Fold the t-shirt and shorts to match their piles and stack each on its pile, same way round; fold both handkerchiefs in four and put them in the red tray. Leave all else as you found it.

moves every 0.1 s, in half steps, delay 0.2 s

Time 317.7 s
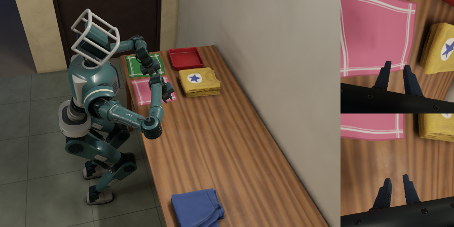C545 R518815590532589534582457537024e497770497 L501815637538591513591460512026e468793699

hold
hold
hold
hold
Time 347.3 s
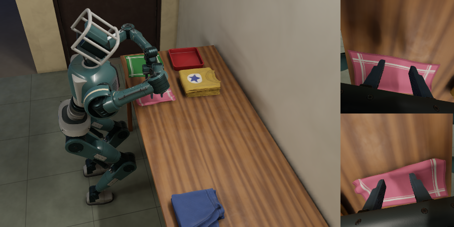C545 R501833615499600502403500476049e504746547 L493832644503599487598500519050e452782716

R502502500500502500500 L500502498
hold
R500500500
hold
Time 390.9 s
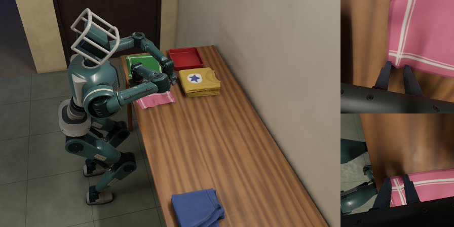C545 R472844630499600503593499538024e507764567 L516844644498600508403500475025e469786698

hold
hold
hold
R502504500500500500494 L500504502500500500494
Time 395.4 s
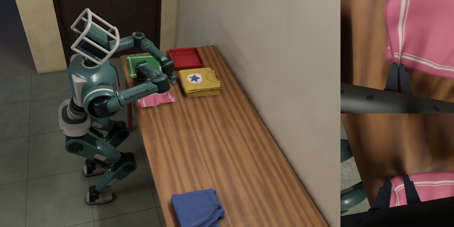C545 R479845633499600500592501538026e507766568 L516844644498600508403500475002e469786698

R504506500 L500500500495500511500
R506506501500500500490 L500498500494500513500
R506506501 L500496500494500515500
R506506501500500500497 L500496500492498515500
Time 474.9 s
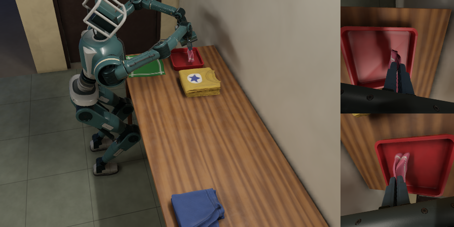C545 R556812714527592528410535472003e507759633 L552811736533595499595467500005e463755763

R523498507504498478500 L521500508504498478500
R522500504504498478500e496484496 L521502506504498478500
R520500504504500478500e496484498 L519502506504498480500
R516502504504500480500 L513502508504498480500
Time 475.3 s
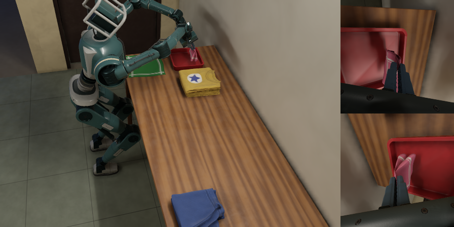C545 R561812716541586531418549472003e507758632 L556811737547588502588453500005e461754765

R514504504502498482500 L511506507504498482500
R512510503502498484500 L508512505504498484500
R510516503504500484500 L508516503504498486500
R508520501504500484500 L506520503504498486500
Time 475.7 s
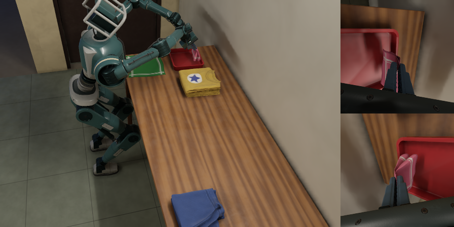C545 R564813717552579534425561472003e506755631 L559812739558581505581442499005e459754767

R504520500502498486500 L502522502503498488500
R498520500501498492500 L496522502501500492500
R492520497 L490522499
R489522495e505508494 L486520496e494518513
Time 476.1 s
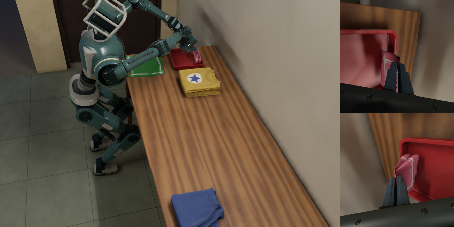C545 R565817717559573536432568473003e506755631 L560816739565575507576435499005e459755768

R483522494e509514489 L482520496e494520513
R480522496e510516487 L480520498
R480520496e509514489 L480520496
R483520494e507512491 L482520496
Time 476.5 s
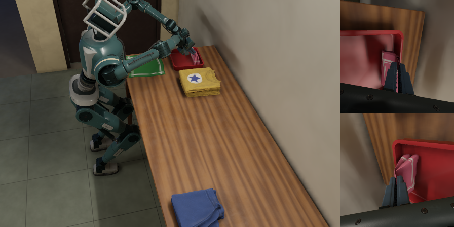C545 R561822717559572536432569473003e507758629 L556821738566575507575434499005e457759771

R483522494e509516491 L482522496e495516511
R482524496e513528487 L482522496e494524513
R484522496e516540484 L484520496e494522513
R484522496e516546482 L482520496
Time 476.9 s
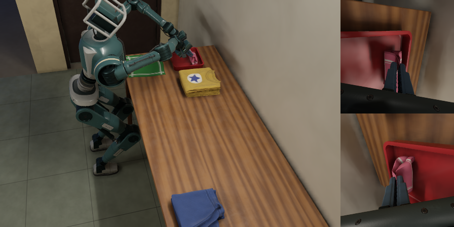C545 R557827716559572536432569473003e509761627 L552826737566575507575434499005e456762774

R482520496e514546483 L482520496
R482520496e512544485 L482518498
R482520496e510542487 L482518496e493520511
R483518494e507540489 L482518496e493522511
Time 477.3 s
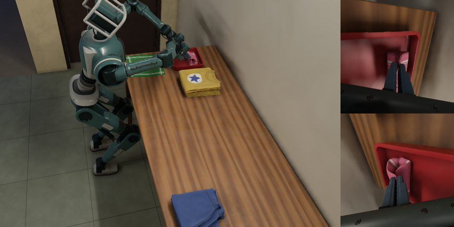C545 R554830715559572536432569473003e512769624 L549829736566575507575434499005e455764775

R484518496e505538491 L482520496e493524511
R484516496e505536494 L484516498
R486516496e503530492 L486514496
R486514496e503526494 L486514496
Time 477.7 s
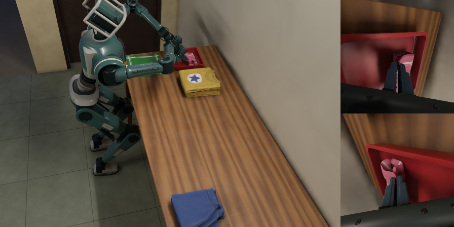C545 R551834714559572536432569473003e514777622 L545833736566575507575434499005e453768777

R488512497e501526494 L486514498e493520507
R488508497e502520496 L488510499e493522509
R488510497e500518498 L490508499e495516506
R492510497e500514496 L492506499e498512504
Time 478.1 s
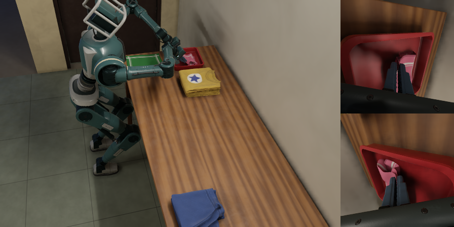C545 R548836713559572536433569473003e514783620 L542836735566575507575434499005e452771779

R494508499e500514496 L494506499e498508504
R496504500 Le500502500
L498502500
R500500500 L498500500
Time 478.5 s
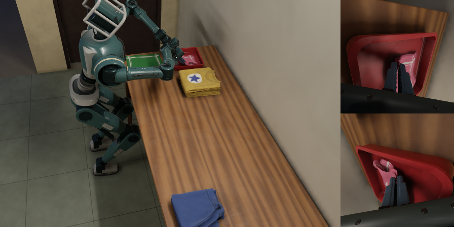C545 R546838713559572536433569473003e514787620 L541838735566575507575434499005e451774780

hold
hold
hold
R494502497 L498500500
R490502497 L496500500
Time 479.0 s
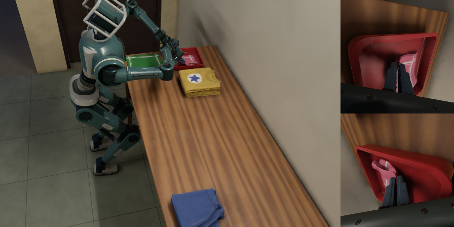C545 R546838713559572536433569473003e514787620 L541838735566575507575434499005e451774780

R490502497e500512496 L496500502
R490502497e500512498 L496502502
R492502497e498514496
R494500497500500500511 L498500500502498498509
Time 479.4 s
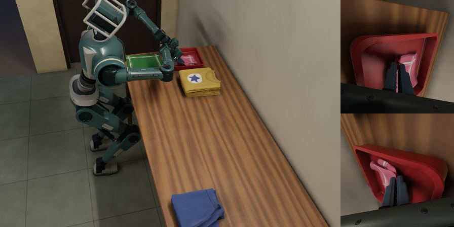C545 R544839713559572536433569473003e514788619 L540838735566575507575434499005e451774780

L498500500
R498500498500500500520e500512498 L498500500500500500517
R498496500e498520496 L498496500
R496496500e498518498 L496496500
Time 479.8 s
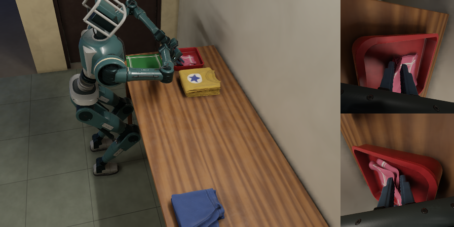C545 R543839712559572536433569473018e514790619 L539838735566575508575434499018e451773780

R494494497e498514496 L496492500
R492494497e498514496 L492492499
R491488495 L490486497
R487484492 L486484498
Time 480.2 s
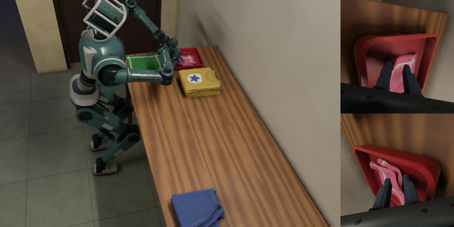C545 R543838712559572536433569473024e514794618 L539837735566575507575434499024e450773781

R485480490 L482480498
R481478488 L480478498
R479476488498500502500e501502492 L476474495
R479474488e499514494 L476474497
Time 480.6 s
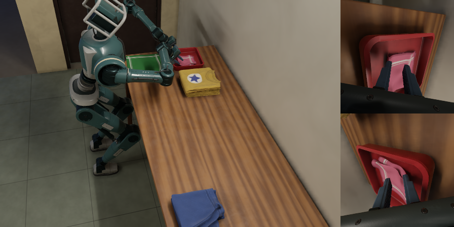C545 R540834710559572536433569474024e514794616 L535833734566575507575434499024e448772782

R479478490 L478474498
R483480490 L482478498
R491488493 L488488499
hold
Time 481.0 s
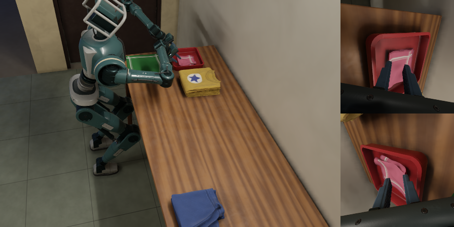C545 R535829707559573536432568473024e514795615 L531828734566575507575434499024e444770783

hold
hold
B496501500
B483502498
B468504496
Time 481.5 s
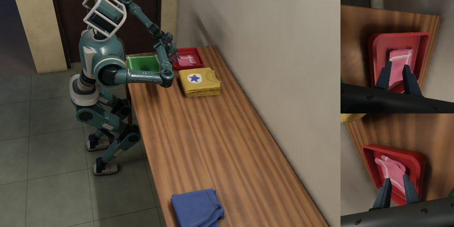C545 R535828707559573536432568473024e514794614 L530827734566575507575434499024e443769784

B459505496
B461505496
B473503497
hold
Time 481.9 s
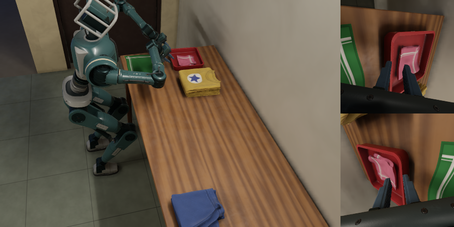C545 R520828703559572535432568474024e498794611 L515826730566575507575434498024e429769782

hold
hold
hold
hold
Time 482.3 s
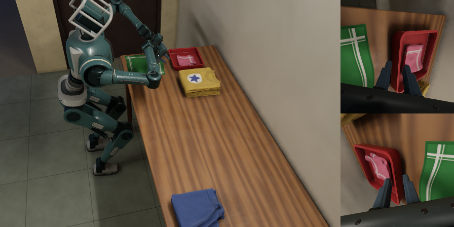C545 R518828703559573535432568474024e495794610 L513827730566575506575434498024e427769781

hold
R498498498498498502500
R494496495 L500498500502500502500
R489492493496494504500 L500496500504502504500
R481492492491492507503 L500496500503504506503
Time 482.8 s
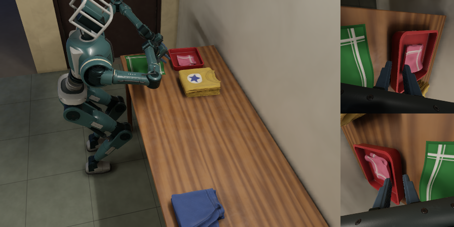C545 R517828703559573535432568473024e496794610 L513827730566575506575434498024e427769781

R475488489489490509500 L500496500503504506500
R471488487489488511500 L498494502505504509500
R470486485487486513500 L498492502507504511500
R463486486485484512504 L498492500507506511500
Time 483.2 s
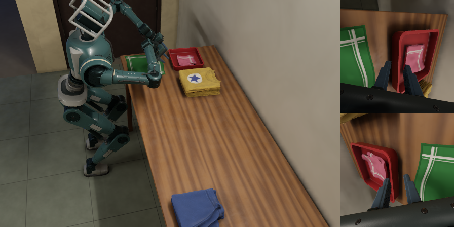C545 R514826701554577534431563466027e496792610 L513826730563577507577437495027e428768780

R459488485485484512500 L498494500507506511500
R459490487484484514500 L498494500507506511503
R459492487484484514500 L498494502507504511500
R457492487484484514504 L500496502507504511500
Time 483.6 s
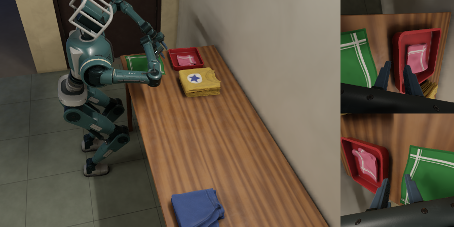C545 R506823698543585531430553452031e496789609 L512824730557581508582444488027e429765779

R455496487484484514500 L498496500509506511500
R455498487483484512500 L498496500509506511504
R453500489483478510500e499488512 L498498500507512513500
R451502490485472506504e499490510 L498498498506520515500
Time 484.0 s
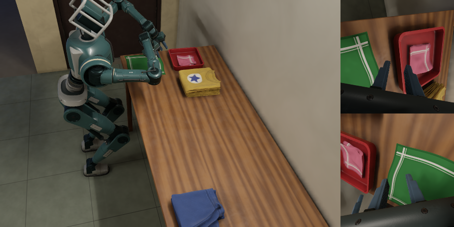C545 R497822695531592525432540439035e497787610 L512823730551585511585451482030e432763777

R446506494485468506500e498490514 L496500496506526515500
R442506498485466506500e498498520 L495500493508526515504
R437504501485466506500e497494524 L497496492508526515500
R437508501485466506503e494496532 L495498489506526515500
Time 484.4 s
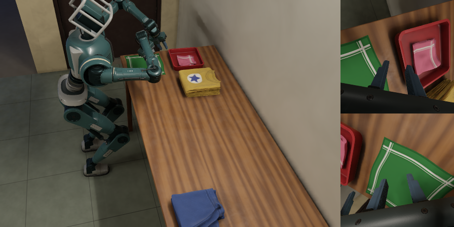C545 R487822693521596519443528423039e496785613 L511823729544589509587461469034e433761776

R437508505485466504500e494500532 L495498489506526515500
R439508507485464504500e492500537 L495500489506526517504
R443510508485466506500e492486535 L495502487506526517500
R451510509487466507504e490474533 L495502487506528515500e509498493
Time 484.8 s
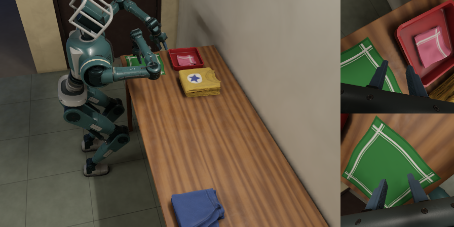C545 R474823693514598513464518408042e495784619 L511823727536593507582472450038e435761774

R457510509487468505500e490480533 L495500487506528515500e516494486
R462510512489472505500e488494533 L495500487506528515504
R468512513491478505500 L495506487504530515500
R470512513496484504500 L496510485502532514500
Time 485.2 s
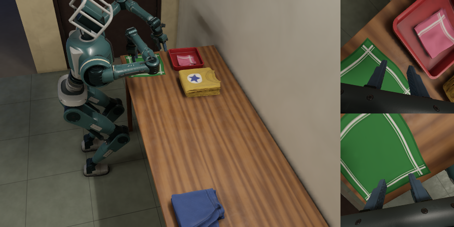C545 R463825695508600506488507401046e493780627 L510823725526596505573484433042e438760771

R472516513498486504500 L496516485501532512500
R474516513498486504503 L494518483501532512500
R476518515498488504500 L494522485501532512500
R478518516498488502500 L496524485501530512503
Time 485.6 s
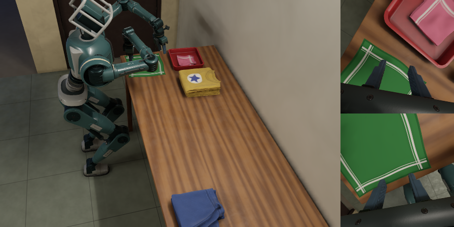C545 R456828698504600503501503400046e491782633 L509825722517599503557492418046e442761769

R482518514498490502500 L496528485501528512500
R487516513500490502500 L496526485501526512500
R489516513500490502500 L495524487501524510500
R490514513500492502500 L497522488501520508500
